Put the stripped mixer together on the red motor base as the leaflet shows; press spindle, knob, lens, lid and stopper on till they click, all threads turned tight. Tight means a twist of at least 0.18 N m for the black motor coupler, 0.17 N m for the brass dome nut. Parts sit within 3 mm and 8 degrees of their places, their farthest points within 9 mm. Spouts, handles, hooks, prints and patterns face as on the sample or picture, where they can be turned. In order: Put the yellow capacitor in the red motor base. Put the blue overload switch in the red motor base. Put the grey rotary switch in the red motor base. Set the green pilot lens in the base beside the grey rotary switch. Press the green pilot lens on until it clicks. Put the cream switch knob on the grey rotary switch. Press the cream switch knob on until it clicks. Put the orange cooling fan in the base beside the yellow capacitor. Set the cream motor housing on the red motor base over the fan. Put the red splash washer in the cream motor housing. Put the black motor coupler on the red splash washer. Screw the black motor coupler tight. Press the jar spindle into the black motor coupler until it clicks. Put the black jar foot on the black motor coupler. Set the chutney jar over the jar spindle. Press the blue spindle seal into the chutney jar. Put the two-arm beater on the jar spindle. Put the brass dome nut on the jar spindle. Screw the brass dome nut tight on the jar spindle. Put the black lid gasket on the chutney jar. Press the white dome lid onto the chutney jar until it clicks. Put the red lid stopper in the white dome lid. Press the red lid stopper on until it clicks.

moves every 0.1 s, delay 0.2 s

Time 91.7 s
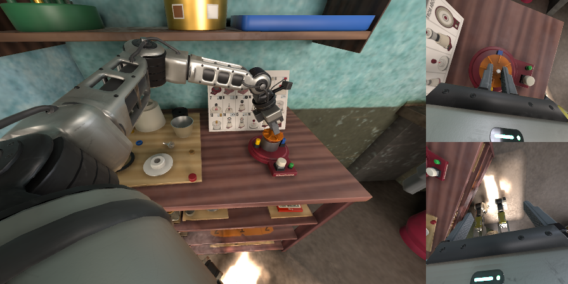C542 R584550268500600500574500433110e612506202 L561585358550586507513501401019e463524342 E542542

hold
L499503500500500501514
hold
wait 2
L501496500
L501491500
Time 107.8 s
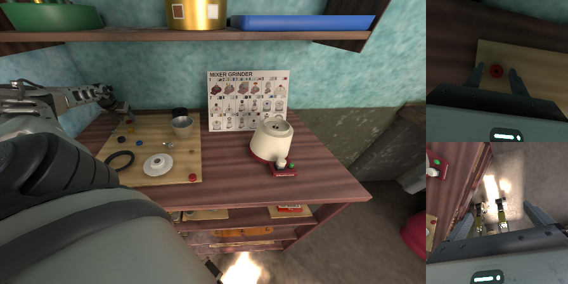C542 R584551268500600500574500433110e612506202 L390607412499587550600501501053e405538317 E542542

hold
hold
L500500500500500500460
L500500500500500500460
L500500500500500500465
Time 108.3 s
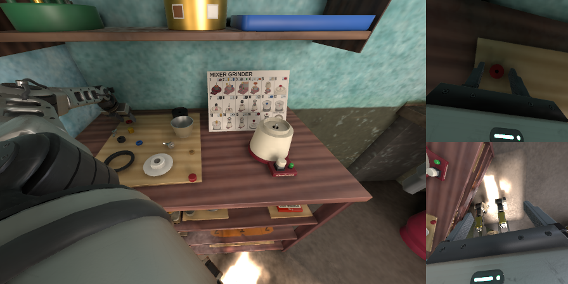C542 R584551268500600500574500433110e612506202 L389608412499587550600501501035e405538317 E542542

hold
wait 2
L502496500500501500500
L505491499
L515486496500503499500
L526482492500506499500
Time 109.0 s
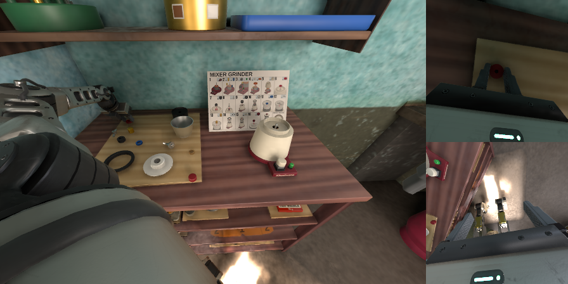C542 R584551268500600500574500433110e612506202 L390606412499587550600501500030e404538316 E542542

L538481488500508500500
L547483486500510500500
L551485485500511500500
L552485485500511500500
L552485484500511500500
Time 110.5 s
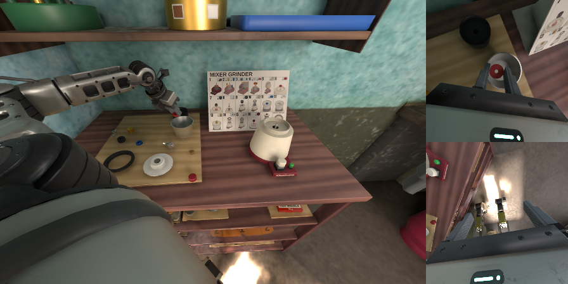C542 R584551268500600500574500433110e612506202 L467583388526587542584501446030e402536313 E542542

L553491484500511500500
L553490483500512500500
L553490483500512499500
Re500500499 L553491483499511499500e527492523
L553491484500511500500e531489523
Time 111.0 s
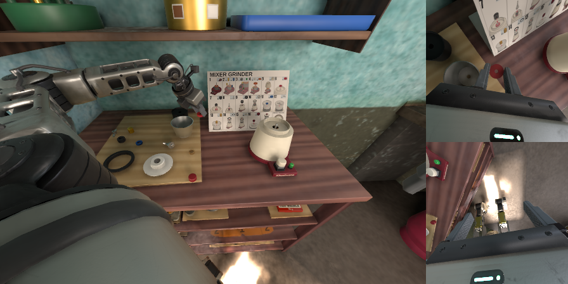C542 R584551268500600500574500433110e612506202 L495578379535586536571500430030e413534325 E542542

L553489484500511500500
L552490483500512500500
L552490483500512499500
L553491483500511499500
L553492483500511500500
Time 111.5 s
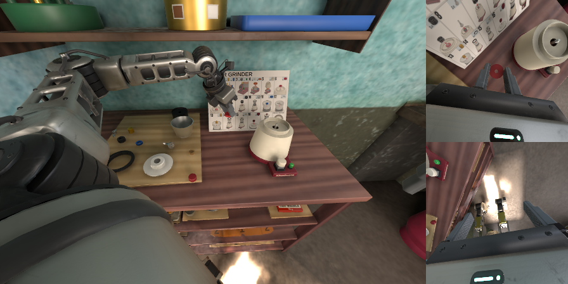C542 R584551268500600500574500433110e612506202 L523573370542587527555500416030e431529336 E542542

L552493483500511500500e544492512
L552495483500511499500e542491508
L550497484500511499500
L542501487500510500500
L533504490500507500500
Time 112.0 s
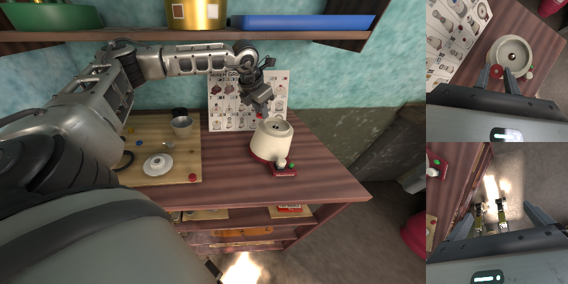C542 R584550268500600500574500433110e612506202 L551569361547587518537500407030e454525341 E542542

L519506494500504499500
L507506497
L501504500
hold
L500500500
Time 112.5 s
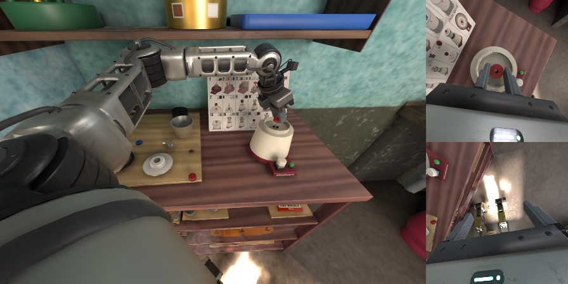C542 R584550268500600500574500433110e612506202 L560571358548586515530499405030e462526342 E542542

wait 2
L500502501
L500504501501500501500
L500507501
L501509501
L500508501
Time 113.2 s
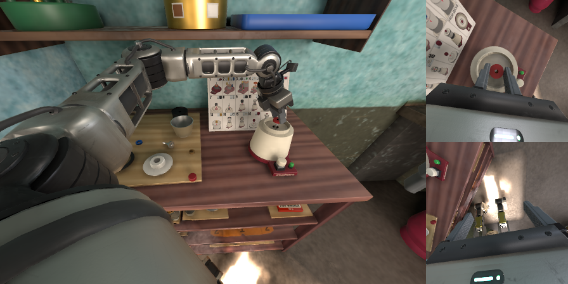C542 R584550268500600500574500433110e612506202 L560573358548587515530500405030e463526342 E542542

L500505500
L500502500
hold
hold
hold
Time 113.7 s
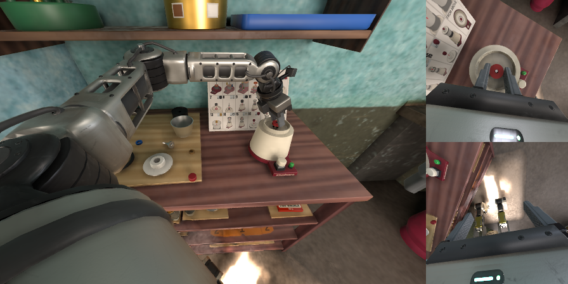C542 R584550268500600500574500433110e612506202 L561575358547587515530501405030e463527342 E542542

L500501500
L500503500
L500505500
L500506500
L500506500
L500504500
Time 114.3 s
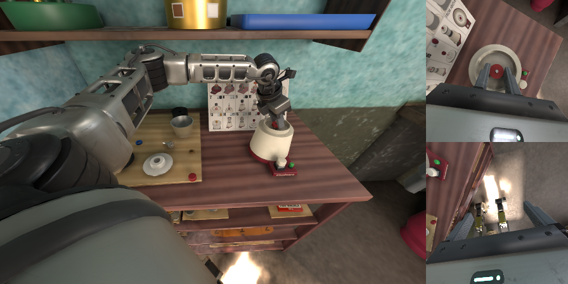C542 R584550268500600500574500433110e612506202 L561577358548587515530501405030e463528342 E542542

L499502500
hold
hold
L500501500500500500513
hold
hold
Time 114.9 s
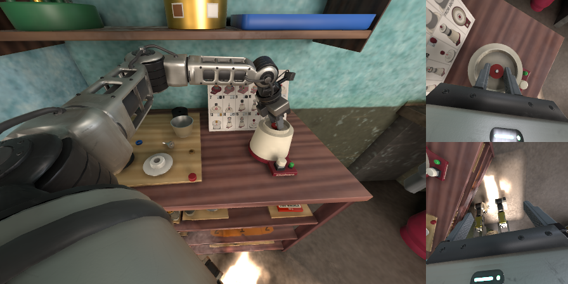C542 R584550268500600500574500433110e612506202 L561578358548587515530501405033e463528342 E542542

hold
L500498500
L500494500
L498489500500500501509
L490483501499499501500
L479480502499498502500
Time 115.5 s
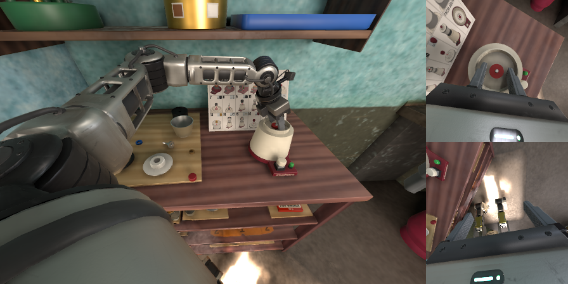C542 R584550268500600500574500433110e612506202 L560576358547587515530501405048e463527342 E542542

L464487504499496503500
L452497504499495504500
L445505505498495505500
L444509505498495505500e457501491
L444511505497495505500
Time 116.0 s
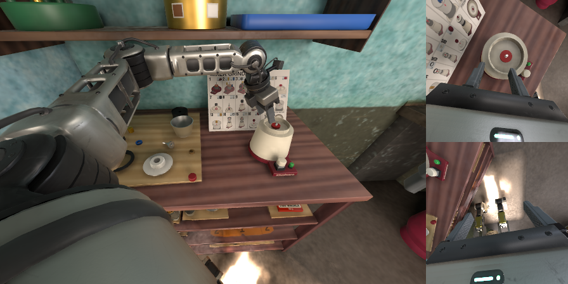C542 R584550268500600500574500433110e612506202 L543571360542589517536501407052e446526341 E542542

L444511505497495505500
L444512505498495505500
L444511504498495505500
L444511504497495505500
L444511505497495505500
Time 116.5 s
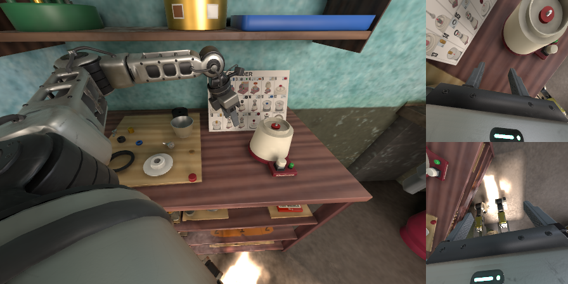C542 R584550268500600500574500433110e612506202 L513577363533593517544500410052e424530332 E542542

L444511505497495505500
L444511505497495505500
L444511504497495505500
L444511504497495505500
L445511505497495505500
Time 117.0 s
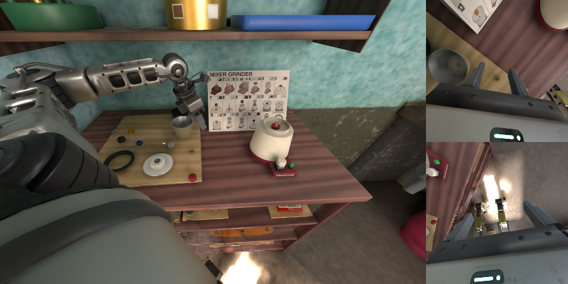C542 R584550268500600500574500433110e612506202 L483583365523596514552500415052e407535319 E542542

L445511505497495505500e482508475
L444511505497495505500e484508477
L444511504497494504500e486506478
L444512504497494504500e489504481
L444512504497495505500e490503482
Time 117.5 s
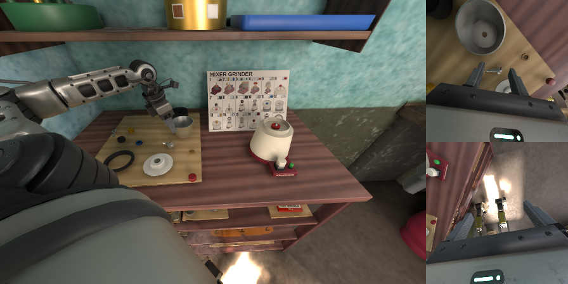C542 R584550268500600500574500433110e612506202 L453589368514598511560500420052e397539307 E542542

L445511505497495505500e493503486
L445511504497495504500
L445511504496495504500
L444511504496495504500
L447510504497495504500
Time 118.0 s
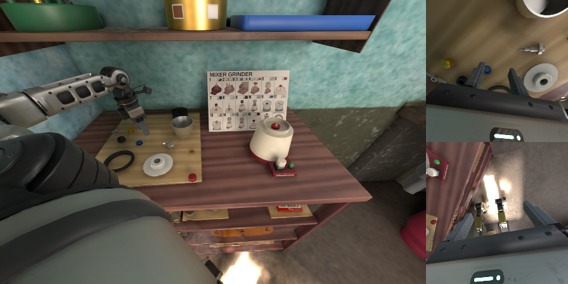C542 R584551268500600500574500433110e612506202 L424595370506600506567500426052e394540300 E542542

L451510504497495504500e501500502
L463507503498496503500e501502502
L477504502499498502500
L490501501
hold
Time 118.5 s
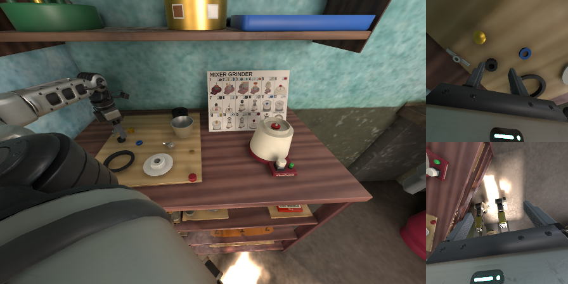C542 R584550268500600500574500433110e612506202 L399599372500600500573500432052e394539300 E542542

hold
L500505501
L500509501
L501515501
L501518501
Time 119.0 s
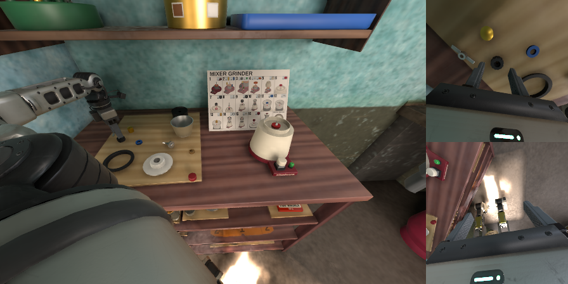C542 R584550268500600500574500433110e612506202 L397601372500600500573500432052e394538301 E542542

L500516500
L500510500
L500505500
hold
hold
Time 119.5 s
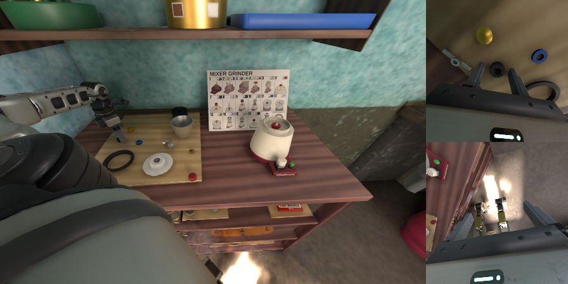C542 R584550268500600500574500433110e612506202 L398608373500600500573500432052e395538302 E542542

L500500500500500500460
L500500500500500500460
L500500500500500500460
L500500500500500500490
L500500500500500500490
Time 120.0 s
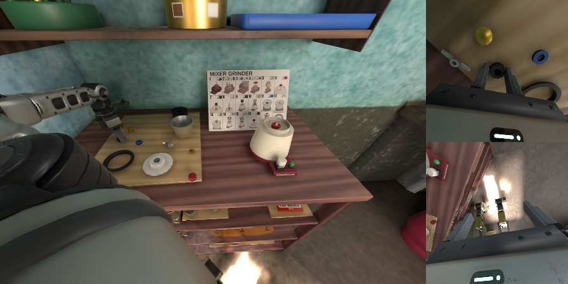C542 R584550268500600500574500433110e612506202 L398608372500600500573500432028e395538302 E542542

L500500500500500500490
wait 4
L501495500
L505490500500498500500
L515486498500495500500
L528484497499491500500
L541485496499487500500e502501503
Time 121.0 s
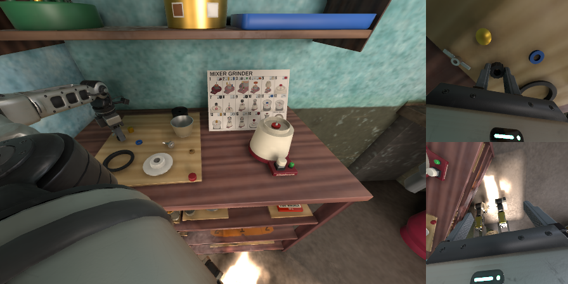C542 R584550268500600500574500433110e612506202 L401604372500600500576500435028e394538301 E542542

L550488497500484500500e503503505
L553489496500482500500
L554490495500482500500
L555489496500482499500
L554490496500482499500
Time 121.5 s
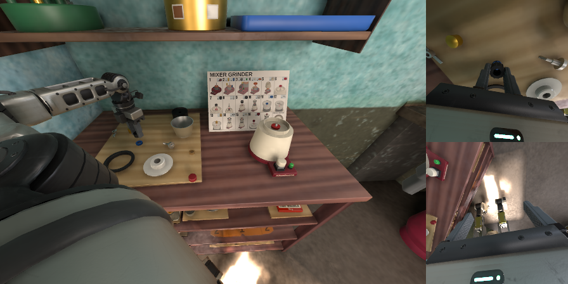C542 R584551268500600500574500433110e612506202 L426598370499600500591501459028e396539305 E542542

L554490495499482499500
L554491495500482500500
L554491496500482500500
L554491496500482500500
L554491496500482500500
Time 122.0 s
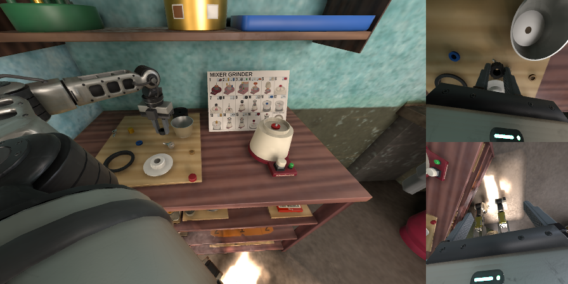C542 R584551268500600500574500433110e612506202 L455593368499600500599501490028e404536317 E542542

L553492496500482500500
L553492495500482499500
L554491495500482499500e535491524
L554491496500482500500e539488524
L554490497500482500500
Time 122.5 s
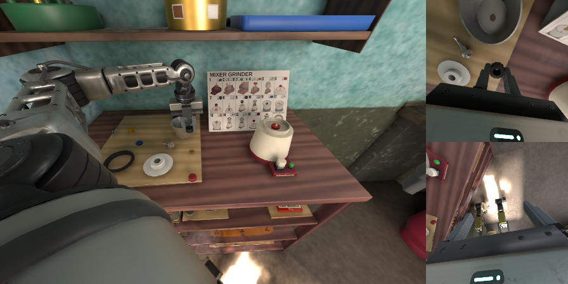C542 R584551268500600500574500433110e612506202 L484589365500600499597500523028e421533331 E542542

L554491496500482499500
L553490495500482499500
L553488495500483500500
L552485496500483500500
L551482496500483500500
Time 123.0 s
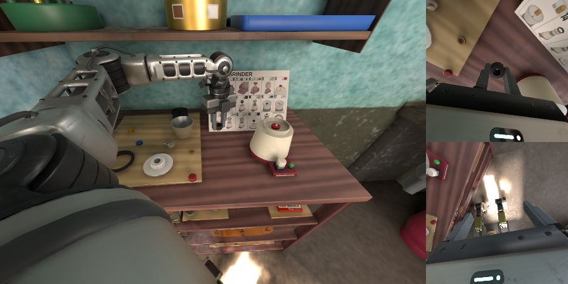C542 R584551268500600500574500433110e612506202 L515582362500600499583501555028e444528340 E542542

L549479496500483500500
L549478496501484499500
L549479497501484499500
L550485496500484500500
L550492496500484500500
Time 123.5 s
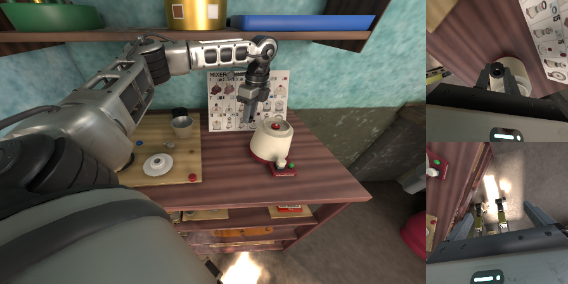C542 R584551268500600500574500433110e612506202 L539573361500600500565500576028e470522341 E542542

L544500496501486500500
L534505498501489500500
L519507499500494499500
L507506500500494499500
L501503501500476500500
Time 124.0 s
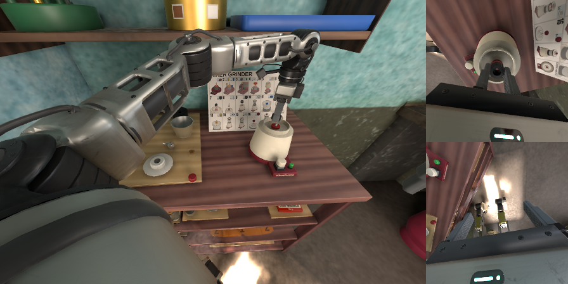C542 R584551268500600500574500433110e612506202 L559572359500600499547501588028e491522335 E542542

L500501500500459500500
L500500500500469500500
L500500501500488500500
hold
hold
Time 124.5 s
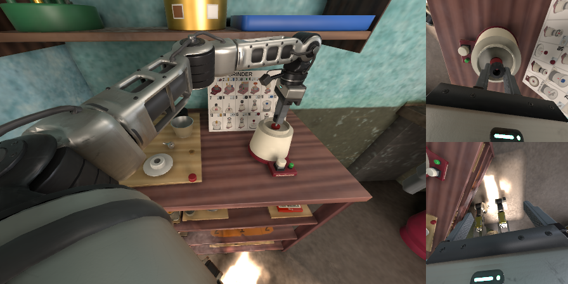C542 R584551268500600500574500433110e612506202 L560573359500600499506501600028e492522335 E542542

L499502499
L499504498
L500507498
L500509499501500501500
L500508499
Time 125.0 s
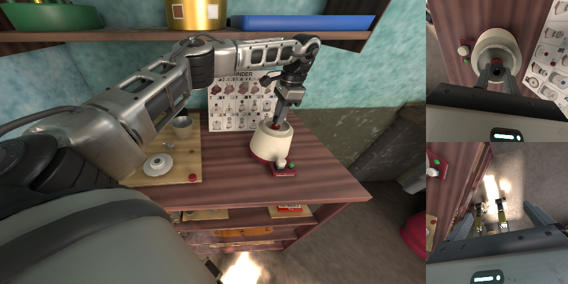C542 R584551268500600500574500433110e612506202 L560575358500600499506501600028e491523335 E542542

L500506499500500500500
hold
hold
hold
L499501500500508500508
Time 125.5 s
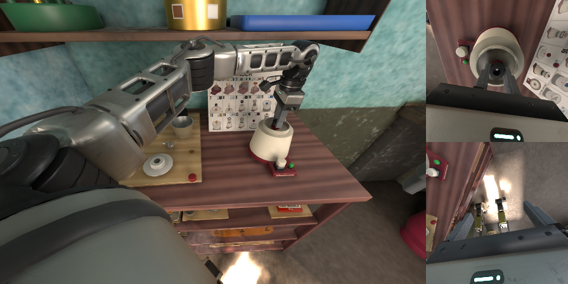C542 R584551268500600500574500433110e612506202 L560577358500600500506500600028e491524335 E542542

L499502500500519500500
L499502500500534500500
L499502500500547501500
L499502500500554501500
L499502500500555500500
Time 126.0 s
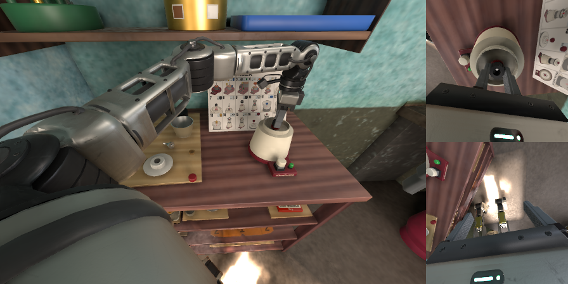C542 R584551268500600500574500433110e612506202 L560577358500600500558500582029e491525336 E542542

L499502500500555500500e498498500
L499502500500555501500
L499502500500555501500
L499502500500555500500
L499502500500555500500
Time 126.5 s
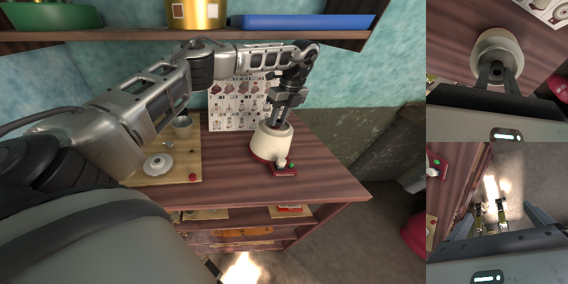C542 R584550268500600500574500433110e612506202 L560577358500600500600500506029e491524335 E542542

L499502500500555501500
L499502500500555501500
L499502500500556501500
L499502500500556501500
L499501500500555501500
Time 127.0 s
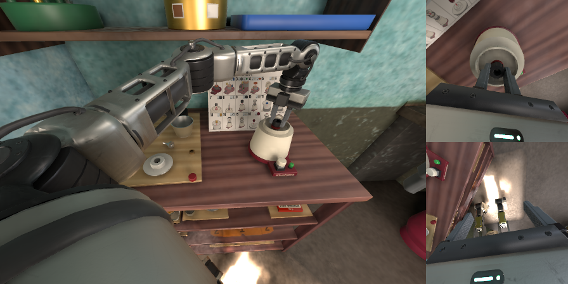C542 R584550268500600500574500433110e612506202 L560577358500600500559500419029e491525336 E542542

L499501500500555500500
L499501500500555500500
L499501500500555501500
L499501500500555501500
L499501499500555500500
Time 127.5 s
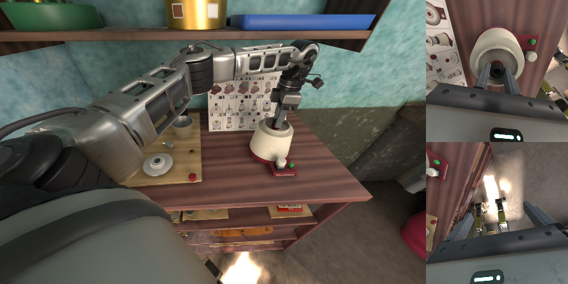C542 R584550268500600500574500433110e612506202 L559577358500600500455500411029e491526336 E542542

L499501499500554500500
L499501499500554501500
L499501499500555501500
L499501499500555501500
L499501499499554501500
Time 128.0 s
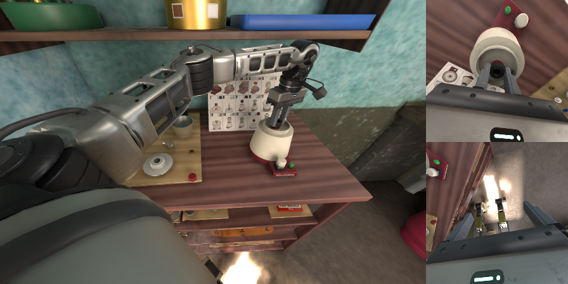C542 R584550268500600500574500433110e612506202 L560577358500600501402501479029e491527336 E542542

L499501499499554501500
L499501499500555501500
L499501499500555501500
L499501499500551501500
L499501499500532501500
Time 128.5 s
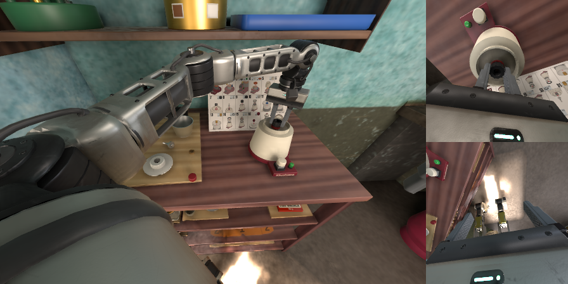C542 R584550268500600500574500433110e612506202 L560577358500600500437500577029e491528336 E542542

L499501499500512501500
hold
hold
L499501499500500501510
hold
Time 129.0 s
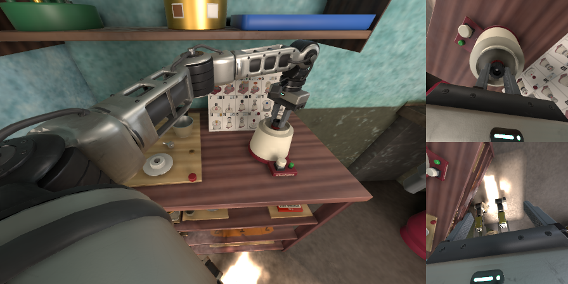C542 R584550268500600500574500433110e612506202 L560577358500600500453500588029e491528336 E542542

hold
hold
L500499500500498500500
L500497501500492500500
L500496501500482500500
L501497500500466500500
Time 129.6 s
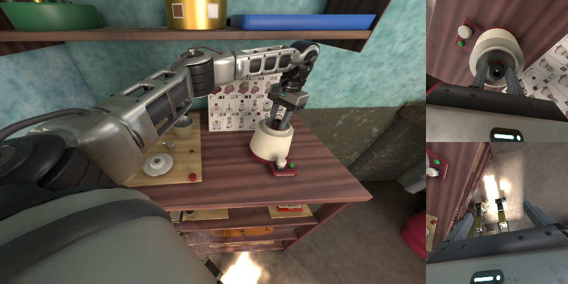C542 R584550268500600500574500433110e612506202 L559577358499600500451500587039e491528336 E542542

L500499500500453500500e500496500
L500500500500446500500
L500500500500445500500
L500501499500445500500
L500500500501445500500
